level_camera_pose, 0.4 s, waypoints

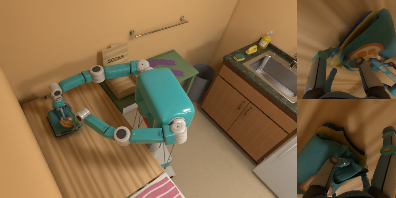R -449 1317 944, -1 100 -2, 84 2 55, 50, tips 0 2 117, 95 0 109, 0 66 124, -98 0 107. L -322 1314 832, -37 90 23, -82 -21 -53, 32, tips 0 -1 117, 34 0 125, 0 -46 123, -97 0 107. Base. Camera 1374, 11 76 65, 99 -14 0
R388829486499600498584502555050t500500500i500500500m500500500r500500500 L420828458463590523418479447032t500500500i500500500m500500500r500500500 B500500500

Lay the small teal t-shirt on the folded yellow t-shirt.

R388826486498600497584503555126t500403492i499500501m500507498r503500503 L420826458462590522418478447122t500571503i558500488m500478499r501500501
